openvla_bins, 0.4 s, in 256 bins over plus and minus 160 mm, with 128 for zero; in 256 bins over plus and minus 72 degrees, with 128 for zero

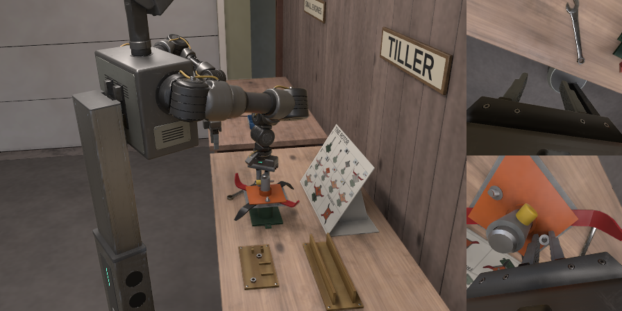R 118 112 1813, 4 91 42, -90 -15 41, 19. L -80 -53 2001, 4 91 42, 22 40 -89, 64. Base. Camera 1808, -4 -91 -42

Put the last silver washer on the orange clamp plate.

128 126 127 123 127 130 35 128 128 128 128 128 128 149 128 128 128
